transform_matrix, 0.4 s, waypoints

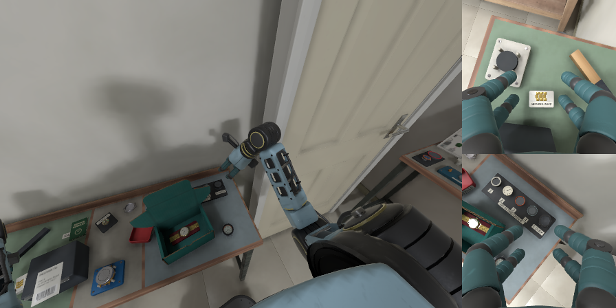R 483 -242 1050, 44 26 -86, 50 -87 0, 40, tips 19 -28 131, 19 28 131, -19 28 131, -19 -28 131. L 530 494 919, -4 49 -87, 100 8 0, 57, tips 19 36 131, 19 -37 131, -19 -37 131, -19 36 131. Base. Camera 125 -41 1519, 62 -36 -70, -51 -86 0
right matrix: 0.747 0.497 0.441 0.483 0.426 -0.867 0.257 -0.242 0.511 -0.004 -0.860 1.050; gripper: 0.040; thumb: 0.019 -0.028 0.131; index: 0.019 0.028 0.131; middle: -0.019 0.028 0.131; ring: -0.019 -0.028 0.131
left matrix: -0.071 0.997 -0.038 0.530 0.866 0.081 0.493 0.494 0.495 0.002 -0.869 0.919; gripper: 0.057; thumb: 0.019 0.036 0.131; index: 0.019 -0.037 0.131; middle: -0.019 -0.037 0.131; ring: -0.019 0.036 0.131
base: 0.000 0.000 0.000

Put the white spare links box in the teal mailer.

right matrix: 0.747 0.497 0.441 0.482 0.426 -0.868 0.257 -0.242 0.511 -0.005 -0.860 1.050
left matrix: -0.071 0.997 -0.038 0.534 0.866 0.080 0.493 0.496 0.495 0.002 -0.869 0.890; thumb: 0.019 0.037 0.131
